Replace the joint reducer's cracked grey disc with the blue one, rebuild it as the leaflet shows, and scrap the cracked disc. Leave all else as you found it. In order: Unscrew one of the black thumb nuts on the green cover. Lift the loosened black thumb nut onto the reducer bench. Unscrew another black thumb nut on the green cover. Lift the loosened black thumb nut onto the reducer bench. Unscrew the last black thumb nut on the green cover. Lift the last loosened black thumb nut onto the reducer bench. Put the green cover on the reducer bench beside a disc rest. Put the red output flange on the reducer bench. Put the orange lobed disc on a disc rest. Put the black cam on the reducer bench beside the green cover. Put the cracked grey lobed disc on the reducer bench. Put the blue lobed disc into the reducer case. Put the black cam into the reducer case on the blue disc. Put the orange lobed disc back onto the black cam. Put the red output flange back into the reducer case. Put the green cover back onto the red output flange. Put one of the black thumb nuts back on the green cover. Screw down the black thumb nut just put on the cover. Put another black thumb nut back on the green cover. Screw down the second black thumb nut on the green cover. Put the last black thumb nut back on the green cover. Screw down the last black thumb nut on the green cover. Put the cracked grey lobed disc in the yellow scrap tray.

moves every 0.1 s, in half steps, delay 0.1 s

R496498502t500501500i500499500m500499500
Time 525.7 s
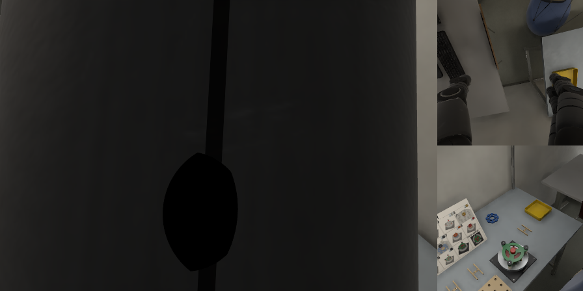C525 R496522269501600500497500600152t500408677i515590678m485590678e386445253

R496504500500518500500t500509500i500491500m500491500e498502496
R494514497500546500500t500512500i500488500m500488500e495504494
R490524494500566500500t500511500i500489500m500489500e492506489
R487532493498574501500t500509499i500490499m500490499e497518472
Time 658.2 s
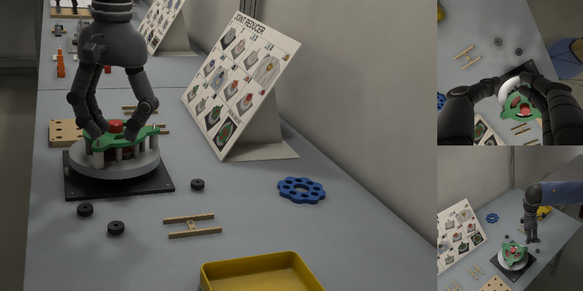C525 R458574434501600500406501535035t500470677i515528678m485528678e384469355

R476490587503540501500
R479492576503538501500
R483498563503530501500
R486506550503524501500
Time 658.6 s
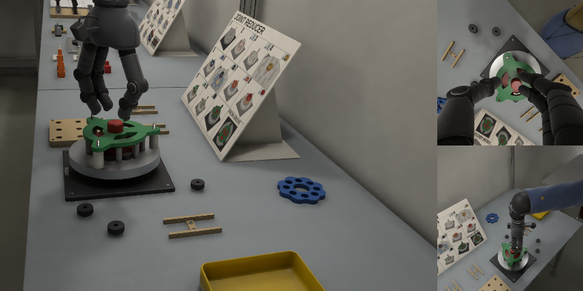C525 R453573452501600499421501561035t500470677i515528678m485528678e391465363

R490510528
R495508512502504499500
R497506504
R496504502
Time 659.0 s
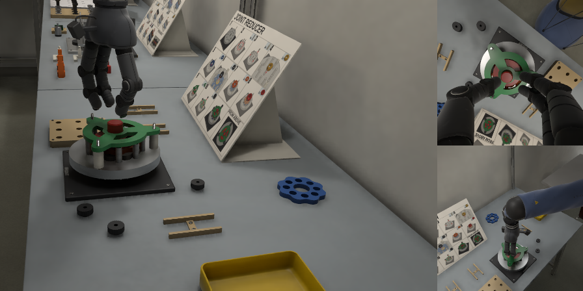C525 R452575458501600500426501567035t500470677i515528678m485528678e394466365

hold
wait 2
Rt500497501i500504501m500503501
Rt500482505i500518505m500518504
Rt500464506i500537505m500534504
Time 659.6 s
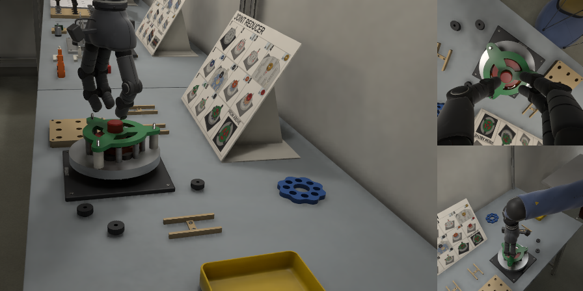C525 R452575458501600500426500567039t500469677i515530679m485530679e394466365

Rt500448500i500553500m500551500
Rt500455495i500541496m500546495
Rt500473494i500529494m500530495
Rt500487496
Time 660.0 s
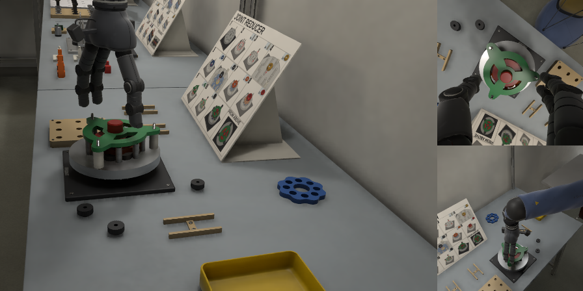C525 R452575458501600500426500567144t500415679i515581681m485582680e394466365

hold
hold
R498504501t500499500
R499512503t500501500
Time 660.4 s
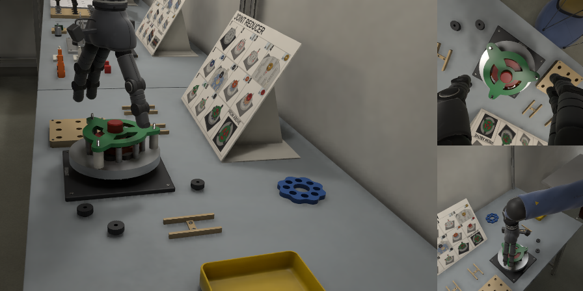C525 R452576458501600500426500567152t500407676i515590678m485590678e394467365

R498526501t500501500
R498538501
R497536499
R496524500
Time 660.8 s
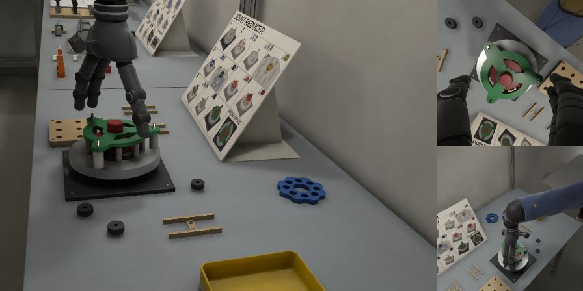C525 R452583458501600500426500567152t500408677i515591678m485590678e398470364

R496516502
R496512502
R498506501
R498502501
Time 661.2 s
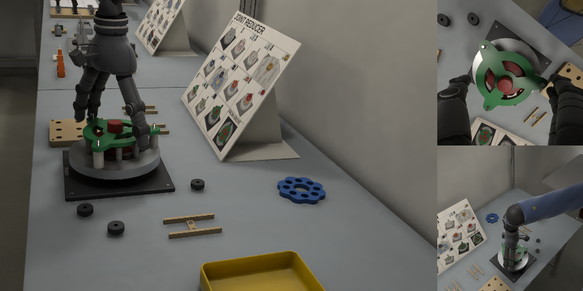C525 R452587458501600500426500567152t500408677i515591678m485590678e400471364

hold
hold
Rt500504500i500495500m500496500
Rt500505500m500495500
Rt500505500i500495500
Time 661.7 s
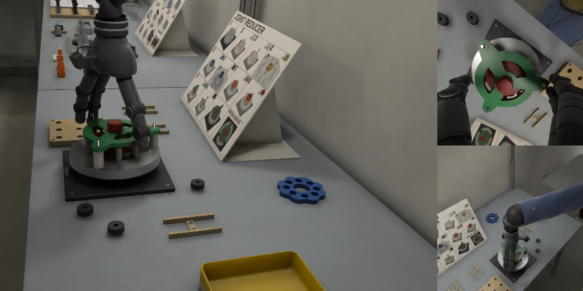C525 R452587458501600500426500567151t500413677i515586678m485586679e400471364

Rt500504500i500495500m500496500
Rt500504500i500495500m500496500
Ri500495500m500496500
Rt500503500i500496500m500497500
Rt500503500i500501500m500497500
Rt500503500i500501500m500497500
Rt500498500m500497499
Rm500501499
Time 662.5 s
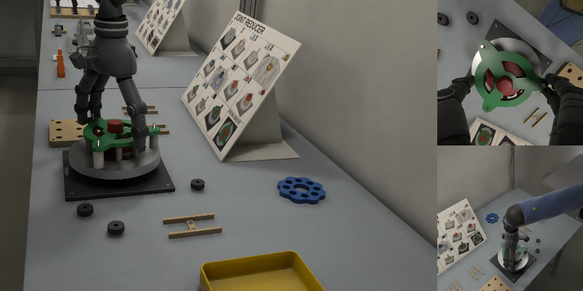C525 R452587458501600500426500567138t500419677i515580678m485578678e400471364

Rt500504501i500496501m500498501
Rt500511502i500492502m500495502
Rt500515502i500489502m500490502
Rt500513502
R497494499i500489502
R497490499500498500500
R496488502
R496486502m500491502
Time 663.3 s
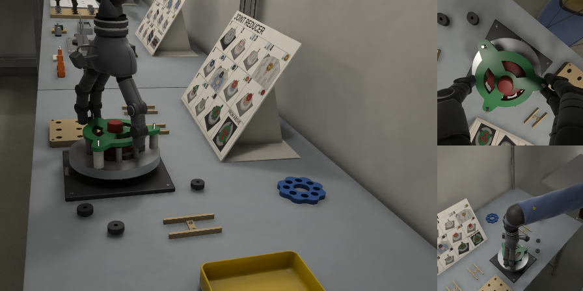C525 R452586458500600501425500567135t500421677i515579678m485577679e400471364

R497482499
R497478499
R496474502
R496474502
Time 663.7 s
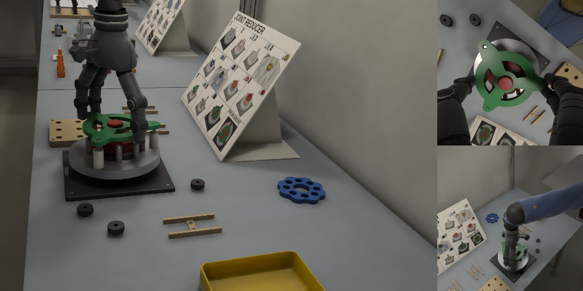C525 R452583458501600501425500567135t500421677i515579678m485577679e398469364

R498474501
R497476499
R497484499
hold
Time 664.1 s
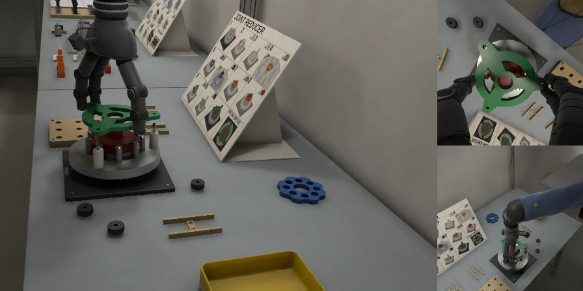C525 R452578458501600501425500566135t500421677i515579678m485577679e395468364

R498496501
hold
R497494499
R504490491
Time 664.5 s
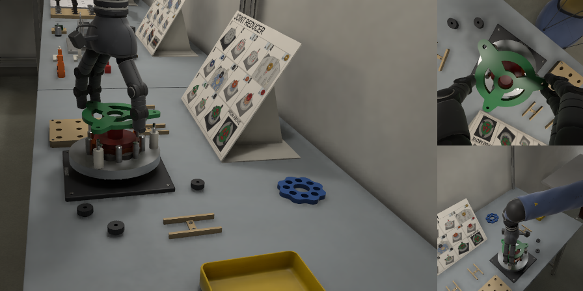C525 R452578458500600501425500566135t500421677i515579678m485577679e395468364

R517486480
R536488461
R554490443
R565494430
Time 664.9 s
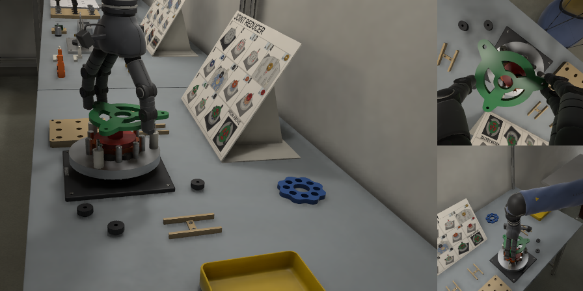C525 R460576449500600501425499566135t500421677i515579678m485577679e394469361

R570496423
R571496420499502498500
R573496419e501508493
R572504422498500496500e507506496
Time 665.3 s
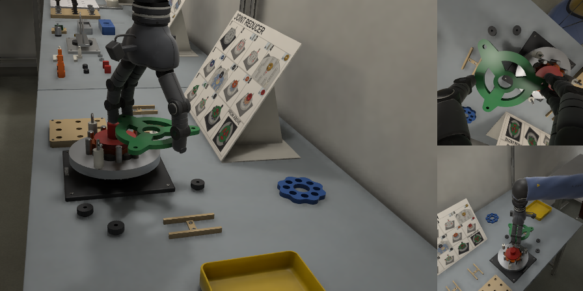C525 R476577432500600502426498567135t500421677i515579678m485577679e394472358

R569516425e516514496
R557546436e527530491
R544572450e535542484
R532582465e537548481
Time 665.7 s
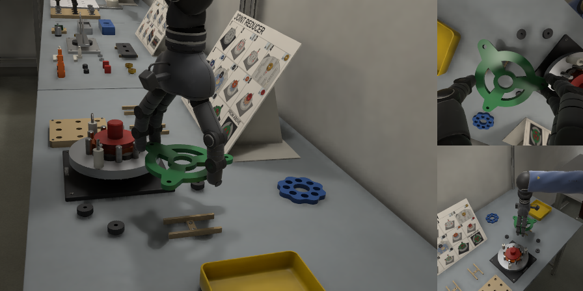C525 R489587418500600502426499567135t500421677i515579678m485577679e398477356

R519578476e533546481
R509566486e526540484
R502552495e520534487
R499534498e515526490
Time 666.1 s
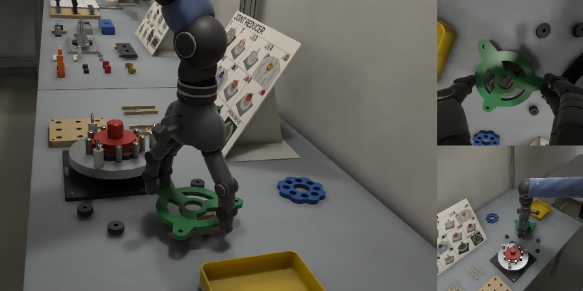C525 R493602414500600501426500567135t500421677i515579678m485577679e404485353

R498518501e510518493
R498508501e507512496
R498502501e505508497
Re504504498
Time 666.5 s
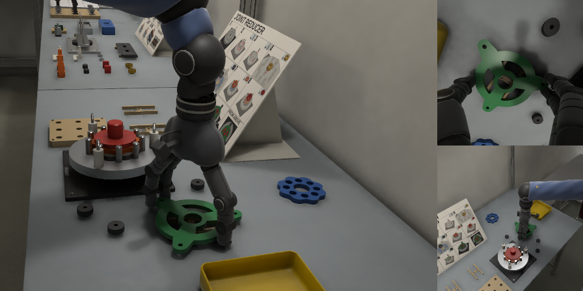C525 R493606414501600501426500567135t500421677i515579678m485577679e405487353

Rt500509502i500492502m500494501
Rt500503501i500497501m500498501
Rt500499500i500501500m500501500
Rt500498500i500502500m500502500
Rt500497500i500503500m500503500
Rt500496500i500504500m500504500
R498498501t500494500i500506500m500506500
Ri500503500m500505500
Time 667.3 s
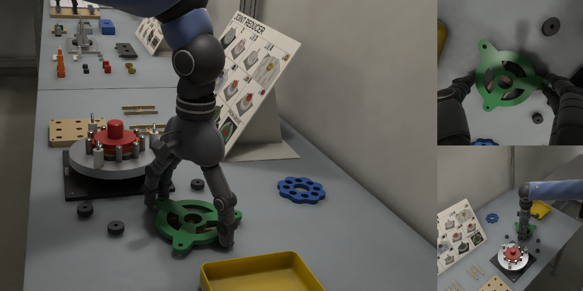C525 R493606414501600501426500567147t500415677i515585678m485583679e405487353

hold
hold
Rm500501500
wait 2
R496482500i500501500
R496466502t500504500i500496500m500497500
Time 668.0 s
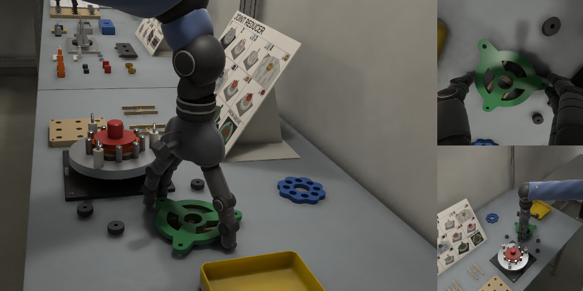C525 R493606414501600501426500567152t500412677i515586678m485587678e405486353

R494456505502502499500t500512500i500489500m500489500
R491456509500504500500i500489500
R486458512500506500500t500509499i500490499m500490499
R482460518500508500500t500506499i500490499m500490499
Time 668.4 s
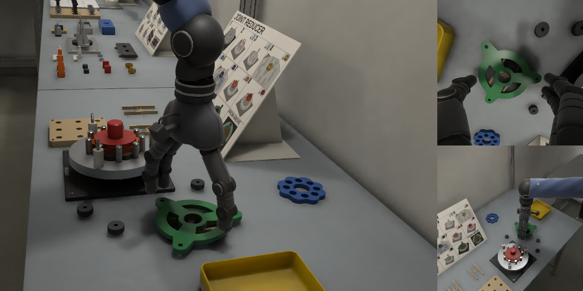C525 R492597415501600501427500568131t500423677i515575679m485576679e401482354

R479460520500510500500t500505500i500489500m500489500
R477460521500510500500t500506500i500488500m500488500
R477464521501508502500t500507500i500487500m500488500e486466521
R478464523501510502500t500508500i500488500m500488500e482450534
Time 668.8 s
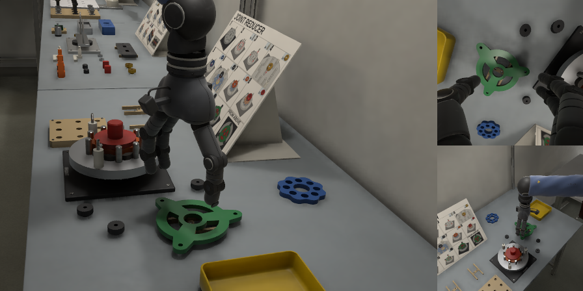C525 R488589419502600501432500573111t500430677i515562678m485563678e398477356

R477462525500510500500t500508500i500488500m500488500e483464524
R476464524500510500500t500508500i500488497m500488499
R475468522501510502500t500509500i500489493m500488494
R474472525501510502500t500509500i500494497m500495499
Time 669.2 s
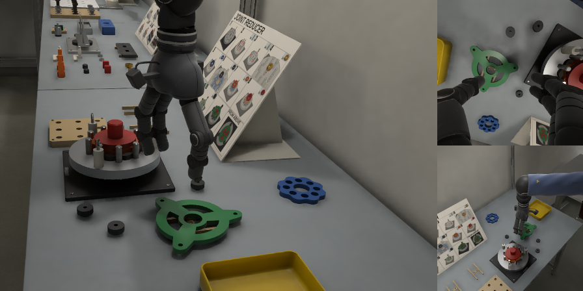C525 R483581425502600501438501579086t500439677i515547676m485549678e394470360

R472474528500512500500t500510500i500497496m500495495
R471476531500512500500t500510498m500498496
R468482530500512500500t500505497i500499499m500499499
R467486533501512502500t500503500i500497499m500497498
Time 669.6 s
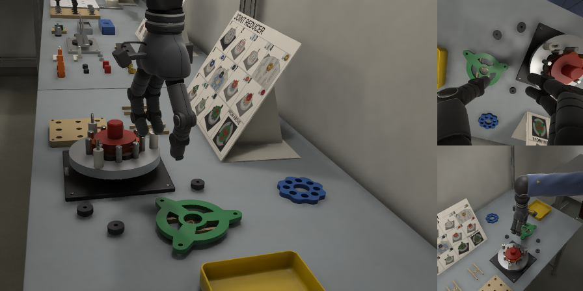C525 R477577431502600501445500584068t500451676i515542671m485542672e392469360

R467490533501510502500t500503496i500500499m500500499
R467494533500510500500t500504500i500499500m500498500
R467496533500512500500t500508499i500496500m500497500
R466494534501510502500t500502496i500501500m500501499
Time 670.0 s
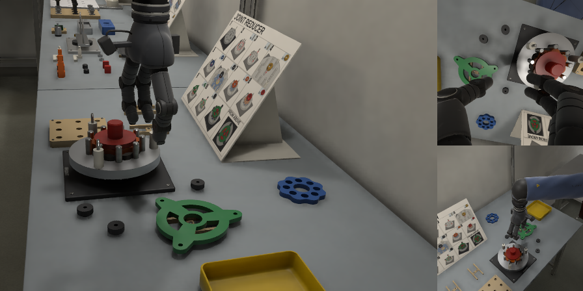C525 R471576438502600500453501588063t500455673i515541671m485541672e392468361

R466494534501510502500t500502498i500499499m500499499
R467494533500510500500t500504498i500497499m500497499
R467496533500510500500t500499498i500502500m500502500
R467496533503510501500t500498498
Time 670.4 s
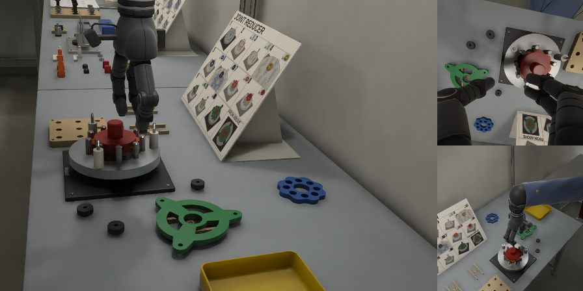C525 R464575445501600500460501592056t500460671i515538670m485539671e392467362

R467496533503510501500
R467500533501508502500
R467502533500506500500
R470506529500506500500
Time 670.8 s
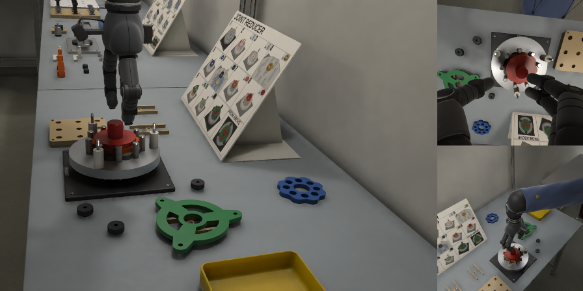C525 R457575453501600500467500594062t500457669i515541671m485542671e393467364

R479506520
R489510510
R496508505
R498504501
